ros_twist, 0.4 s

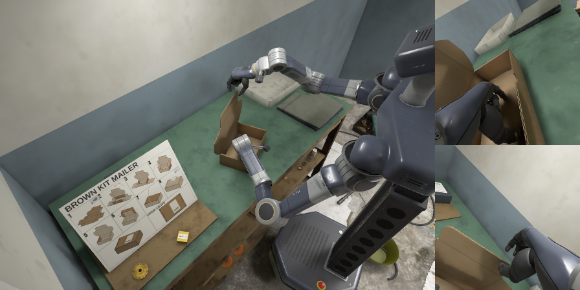R 626 -9 1146, 22 4 -97, 96 16 22, 15, tips 15 25 124, 15 68 125, 7 43 74, -10 40 66, -21 39 59. L 514 61 847, 0 -1 -100, -42 91 -1, 44, tips 15 -6 124, 15 -85 125, 7 -44 73, -10 -40 65, -21 -39 58. Base. Camera 159 822 1840, 38 -56 -74, -83 -55 -1

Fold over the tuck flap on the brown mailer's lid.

right_twist: {linear: {x: 0.004, y: 0.005, z: -0.085}, angular: {x: 0.02, y: -0.07, z: 0.01}}
right_gripper: {position: 0.009}
right_thumb: {thumb_x: 0.000, thumb_y: 0.014, thumb_z: -0.003}
right_index: {index_x: 0.000, index_y: -0.010, index_z: -0.003}
right_middle: {middle_x: 0.000, middle_y: 0.000, middle_z: 0.000}
right_ring: {ring_x: 0.000, ring_y: 0.002, ring_z: 0.000}
right_little: {little_x: 0.000, little_y: 0.000, little_z: 0.000}
left_twist: {linear: {x: 0.000, y: -0.001, z: 0.000}, angular: {x: 0.00, y: 0.00, z: 0.00}}
left_gripper: {position: 0.043}
left_thumb: {thumb_x: 0.000, thumb_y: 0.000, thumb_z: 0.000}
left_index: {index_x: 0.000, index_y: 0.000, index_z: 0.000}
left_middle: {middle_x: 0.000, middle_y: 0.000, middle_z: 0.000}
left_ring: {ring_x: 0.000, ring_y: 0.000, ring_z: 0.000}
left_little: {little_x: 0.000, little_y: 0.000, little_z: 0.000}
cmd_vel: {linear: {x: 0.000, y: 0.000}, angular: {z: 0.000}}
